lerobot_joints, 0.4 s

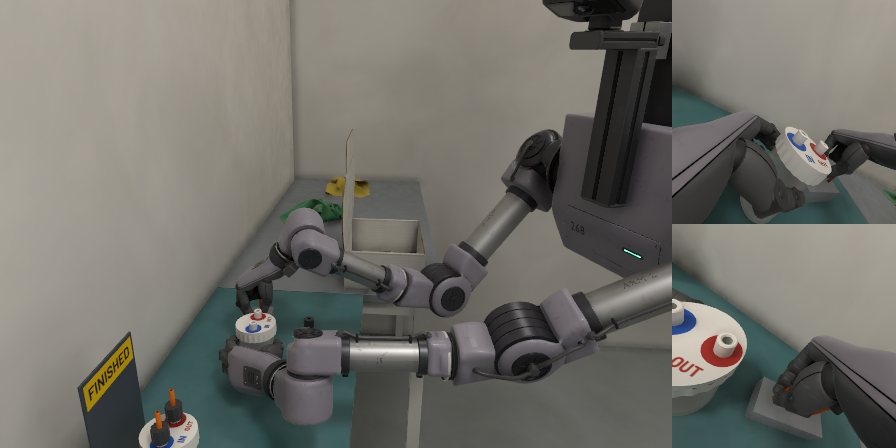R joints 37 -3 83 -17 -85 21, 648 -292 64, 0 0 -100, 91 -41 0, 0, tips 15 41 124, 21 51 125, 5 55 125, -11 40 61, -27 38 55. L joints 50 -20 39 62 -53 0, 660 -180 73, -26 -93 -27, -96 27 -2, 56, tips 16 -13 124, 24 -83 125, 5 -84 125, -14 -83 122, -34 -77 109. Torso joints 406. Base. Camera 732 624 594, -25 -91 -33, -96 27 0
{"right_j1.pos": 36.6, "right_j2.pos": -2.9, "right_j3.pos": 82.5, "right_j4.pos": -17.2, "right_j5.pos": -85.0, "right_j6.pos": 21.5, "right_grip.pos": 0, "right_thumb_x.pos": 14.9, "right_thumb_y.pos": 41.0, "right_thumb_z.pos": 124.4, "right_index_x.pos": 20.7, "right_index_y.pos": 50.6, "right_index_z.pos": 125.4, "right_middle_x.pos": 5.0, "right_middle_y.pos": 54.8, "right_middle_z.pos": 125.2, "right_ring_x.pos": -11.4, "right_ring_y.pos": 40.2, "right_ring_z.pos": 61.1, "right_little_x.pos": -27.2, "right_little_y.pos": 37.8, "right_little_z.pos": 55.3, "left_j1.pos": 50.3, "left_j2.pos": -20.0, "left_j3.pos": 38.7, "left_j4.pos": 61.7, "left_j5.pos": -53.1, "left_j6.pos": -0.2, "left_grip.pos": 58, "left_thumb_x.pos": 15.9, "left_thumb_y.pos": -12.9, "left_thumb_z.pos": 124.5, "left_index_x.pos": 23.8, "left_index_y.pos": -83.4, "left_index_z.pos": 125.4, "left_middle_x.pos": 5.0, "left_middle_y.pos": -84.5, "left_middle_z.pos": 125.0, "left_ring_x.pos": -14.0, "left_ring_y.pos": -82.9, "left_ring_z.pos": 121.6, "left_little_x.pos": -34.4, "left_little_y.pos": -77.3, "left_little_z.pos": 109.1, "t1.pos": 406.5, "forward.pos": 0.0, "left.pos": 0.0, "turn_left.pos": 0.0}

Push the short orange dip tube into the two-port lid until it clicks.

{"right_j1.pos": 40.8, "right_j2.pos": -4.0, "right_j3.pos": 85.2, "right_j4.pos": -17.7, "right_j5.pos": -91.5, "right_j6.pos": 19.0, "right_grip.pos": 0, "right_thumb_x.pos": 15.1, "right_thumb_y.pos": 46.4, "right_thumb_z.pos": 122.8, "right_index_x.pos": 20.7, "right_index_y.pos": 49.1, "right_index_z.pos": 125.2, "right_middle_x.pos": 5.0, "right_middle_y.pos": 51.8, "right_middle_z.pos": 123.3, "right_ring_x.pos": -11.5, "right_ring_y.pos": 41.8, "right_ring_z.pos": 59.4, "right_little_x.pos": -27.1, "right_little_y.pos": 38.8, "right_little_z.pos": 54.0, "left_j1.pos": 49.7, "left_j2.pos": -19.9, "left_j3.pos": 39.0, "left_j4.pos": 61.2, "left_j5.pos": -53.4, "left_j6.pos": 0.3, "left_grip.pos": 43, "left_thumb_x.pos": 21.7, "left_thumb_y.pos": -72.2, "left_thumb_z.pos": 97.2, "left_index_x.pos": 20.8, "left_index_y.pos": -48.1, "left_index_z.pos": 116.4, "left_middle_x.pos": 5.0, "left_middle_y.pos": -63.5, "left_middle_z.pos": 120.1, "left_ring_x.pos": -12.9, "left_ring_y.pos": -74.3, "left_ring_z.pos": 120.7, "left_little_x.pos": -34.0, "left_little_y.pos": -77.2, "left_little_z.pos": 109.1, "t1.pos": 406.1, "forward.pos": 0.0, "left.pos": 0.0, "turn_left.pos": 0.0}
